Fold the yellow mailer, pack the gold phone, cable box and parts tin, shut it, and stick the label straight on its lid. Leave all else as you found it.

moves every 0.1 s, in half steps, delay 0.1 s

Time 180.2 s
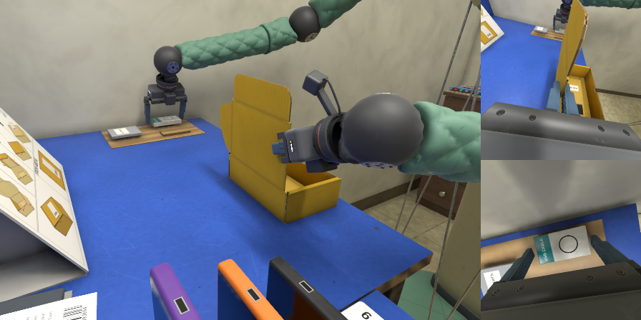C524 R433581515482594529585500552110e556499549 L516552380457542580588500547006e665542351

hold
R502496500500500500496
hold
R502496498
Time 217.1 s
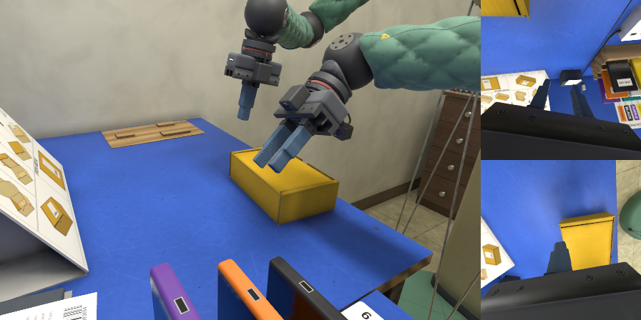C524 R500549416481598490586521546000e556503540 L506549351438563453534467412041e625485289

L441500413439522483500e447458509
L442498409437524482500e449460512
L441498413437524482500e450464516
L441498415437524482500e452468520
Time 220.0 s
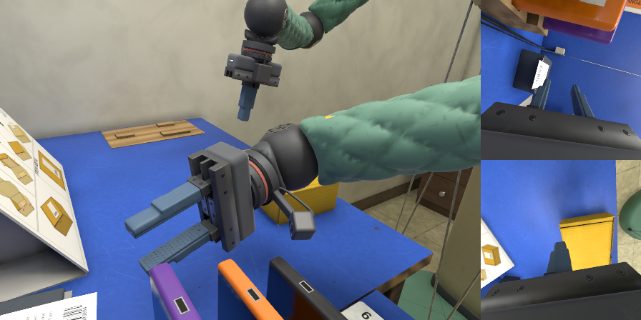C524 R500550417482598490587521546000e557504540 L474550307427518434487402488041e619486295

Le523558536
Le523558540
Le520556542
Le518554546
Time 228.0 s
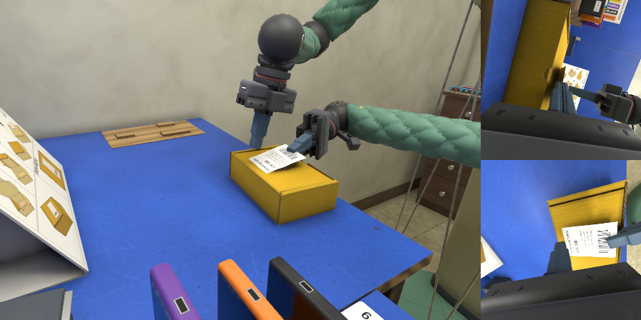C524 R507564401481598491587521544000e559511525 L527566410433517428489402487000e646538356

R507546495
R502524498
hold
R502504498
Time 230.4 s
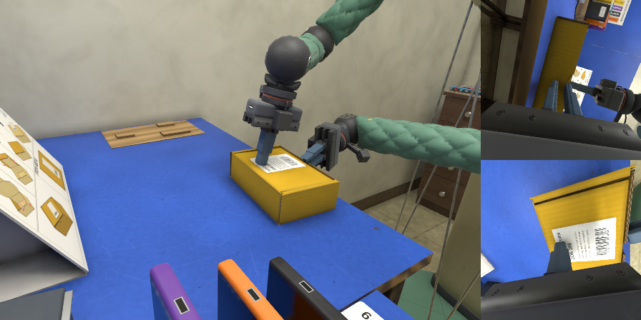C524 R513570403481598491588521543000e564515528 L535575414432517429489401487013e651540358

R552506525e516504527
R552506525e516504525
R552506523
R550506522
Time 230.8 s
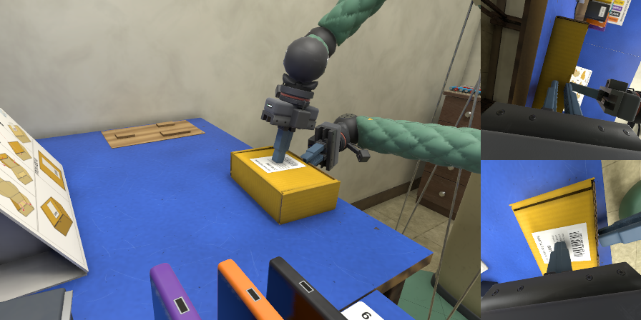C524 R521570407481598490588522543000e566515533 L535575414432517429489401487013e651540358

R535504515
hold
hold
hold
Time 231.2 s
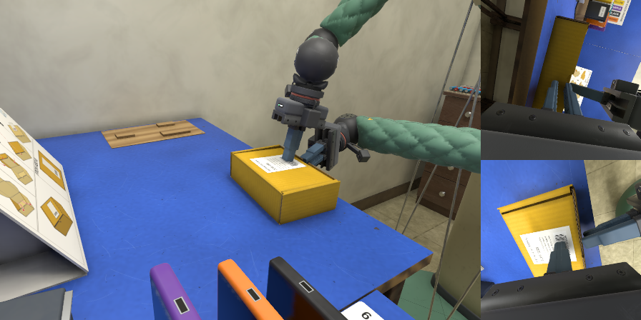C524 R526570410481598490588521543000e569516536 L535575414432517429489401487013e651540358

R506474501
R505444507500500500540e484486505 L502496498
R498418528500500500540e478472526 L518494506
R493414558500500500540e482462551 L533484511500500500527
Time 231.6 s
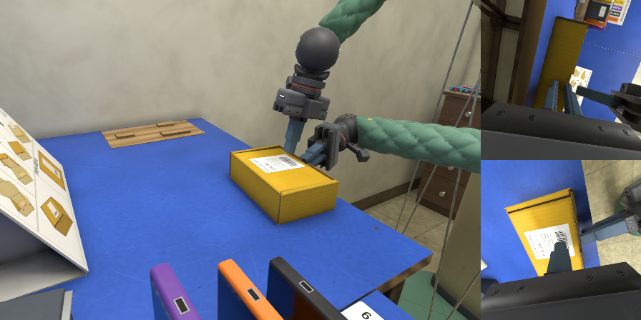C524 R526561412481598491588521543006e567513539 L536574414432517429488401487013e652540358

R493426584500500500540e492458574 L537456489
R495442598500500500532e503458585 L532428457500500500540
R495452602e508454591 L529426424500500500534
R497456598e510450589 L526440410
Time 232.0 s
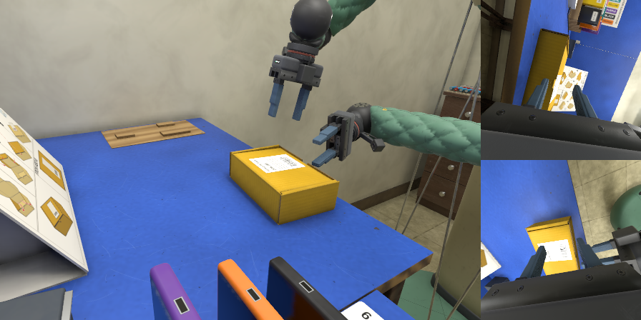C524 R524549429481598490588521543060e567507553 L542564410432518429488402487058e656540352

R495458600e514446592 L525456400
R496460596e515444586 L523466402
R498474564 L516480435
R502490522
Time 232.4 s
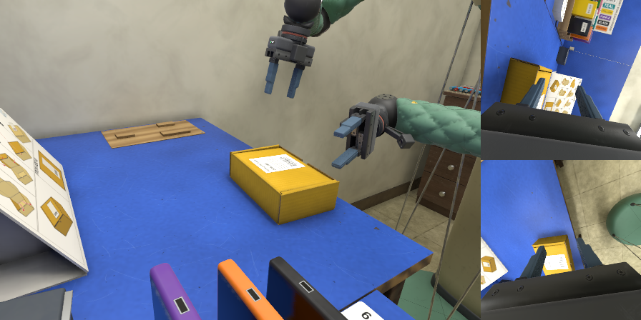C524 R523541449481598490588521543060e570495573 L547556390432518429488402487060e663535333

L502498498
hold
hold
hold
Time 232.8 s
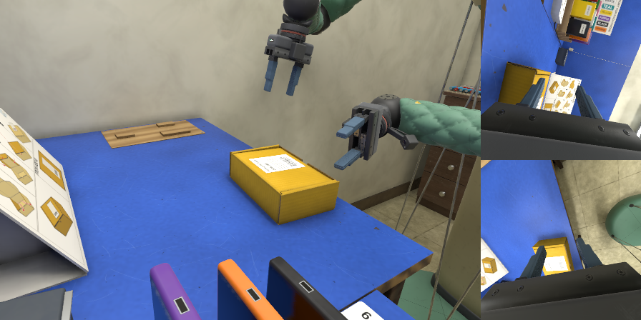C524 R523541450481598490588521543060e571493575 L547556389432517429488402487060e664535331

hold
R504496496
hold
R502496498
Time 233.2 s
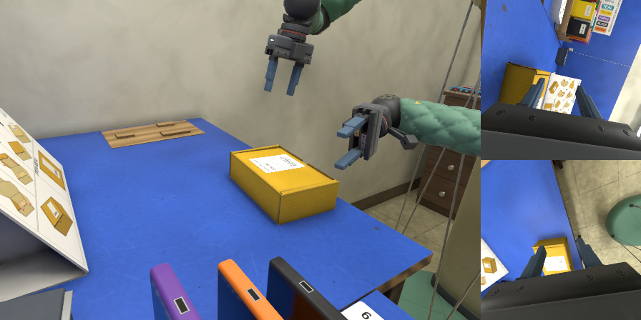C524 R523541450481598490588521543060e571493575 L547556389432517429488402487060e664535331

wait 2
L526476476
L552454452
L566444440e544474432
L561448445e537472439
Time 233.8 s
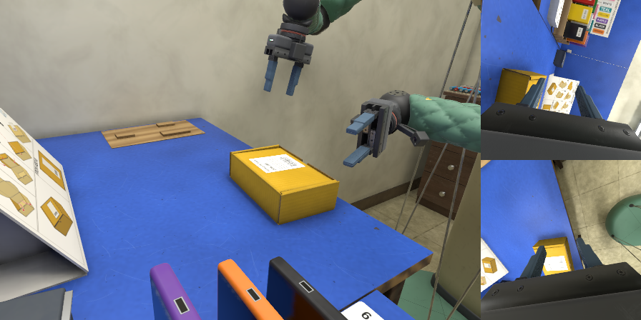C524 R523541450481598490588521543060e570493575 L552552385432518429488402487060e669533326

L539466465
R502498500
hold
L500498500
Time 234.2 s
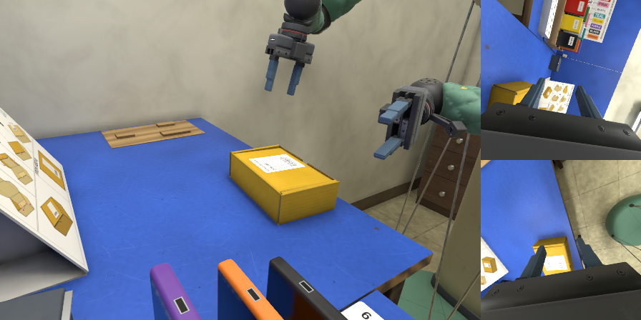C524 R523541450481598490588521543060e571493575 L560545377432518429488402487060e675529317

hold
hold
L504498496
L504498496
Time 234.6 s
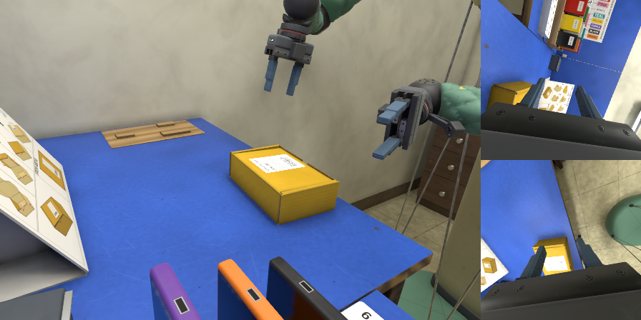C524 R523541450481598490588521543060e571493575 L560545377432517429488402487060e675529317

hold
hold
hold
hold
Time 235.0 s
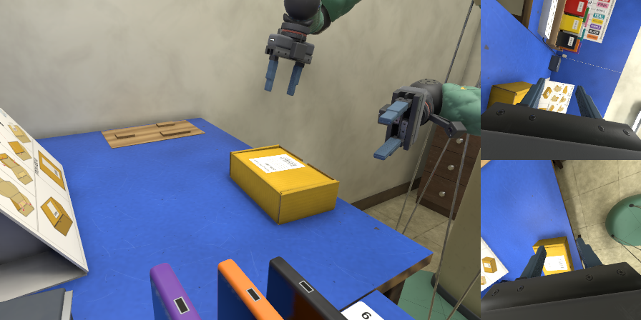C524 R523541450481598490588521543060e571493575 L560545377432517429488402487060e675529317

hold
hold
hold
hold
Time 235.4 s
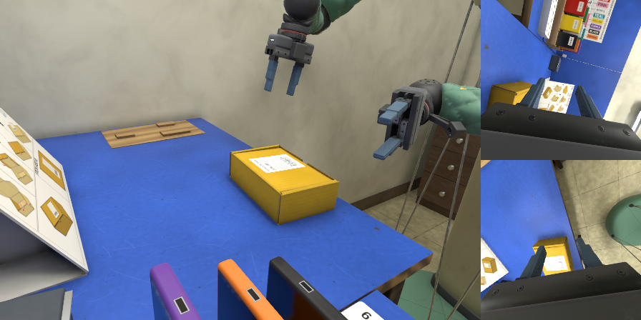C524 R523541450481598490588521543060e571493575 L560545377432517429488402487060e675529317

hold
hold
hold
hold
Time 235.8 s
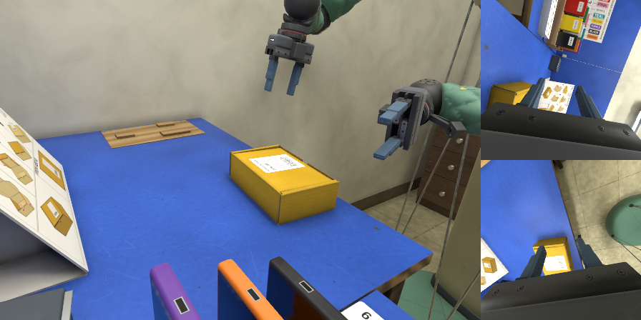C524 R523541450481598490588521543060e571493575 L560545377432517429488402487060e675529317

done
